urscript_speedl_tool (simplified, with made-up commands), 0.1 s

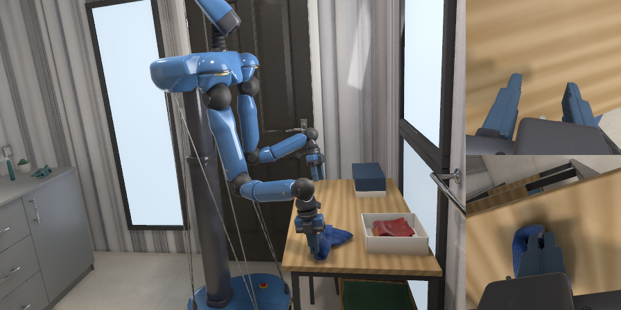R 216 672 1178, 11 99 -7, -93 13 35, 4. L 370 630 1802, 7 96 -27, -65 -16 -74, 46. Base. Camera 712, -3 25 97, 99 11 0

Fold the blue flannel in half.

right: speedl(in_tool([-0.028, -0.022, -0.117, 0.28, 0.13, -0.01]), a=5)
right: rq_move(244)
left: speedl(in_tool([0.000, 0.000, 0.000, 0.00, 0.00, 0.00]), a=5)
left: rq_move(131)
set_base([0.000, 0.000, 0.00])
